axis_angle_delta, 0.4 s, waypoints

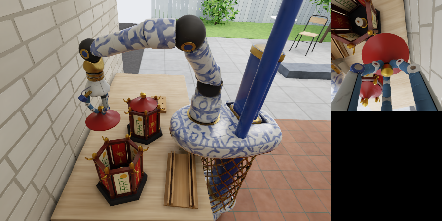R 527 28 290, 3 -3 -100, 57 -82 4, 16, tips 0 -16 145, 14 8 146, -14 8 146. Base. Camera 387 682 765, -16 -79 -60, -99 16 4

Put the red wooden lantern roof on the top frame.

position: -3.6 9.5 1.7; rotation: -0.69 -0.72 0.09 0.8; gripper: 0.1; thumb: 0.0 0.9 -0.5; index: -1.5 -0.8 -0.8; middle: 1.4 -0.8 -0.8
base: 0.0 0.0 0.0
